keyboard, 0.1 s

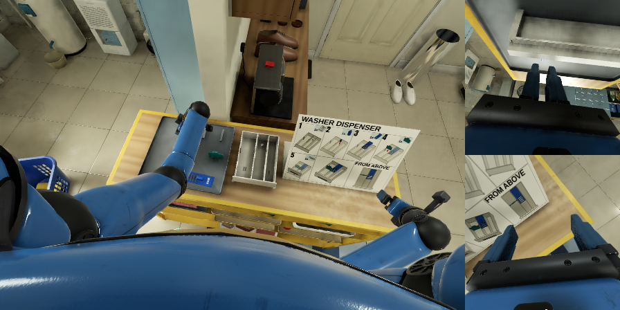R 542 716 185, 36 78 51, 81 2 -59, 94. L -237 825 540, -53 83 17, -30 1 -95, 16. Base. Head 9 63. Camera 907, 0 89 45, 100 0 0

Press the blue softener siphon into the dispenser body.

L> a1 f1
